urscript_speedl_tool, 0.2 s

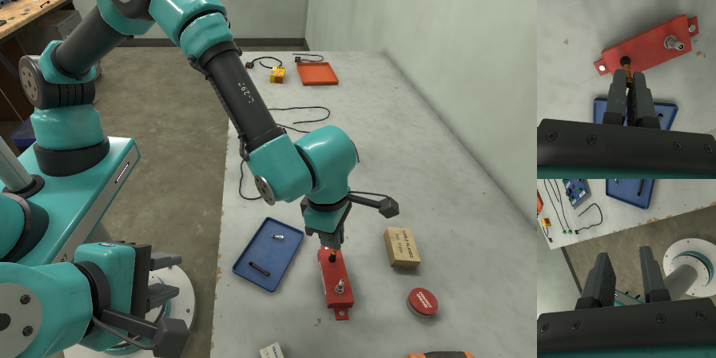R -131 354 184, 40 70 59, -5 66 -75, 30. L 130 474 324, 22 96 -14, -51 -1 -86, 6. Camera 565, 1 70 72, 100 -2 0

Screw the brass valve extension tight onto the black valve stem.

speedl(in_tool([0.000, 0.000, 0.000, 0.00, 0.00, 0.00]), a=5) # right
rq_move(175) # right
speedl(in_tool([0.003, -0.017, 0.001, -0.34, 0.00, 1.31]), a=5) # left
rq_move(255) # left
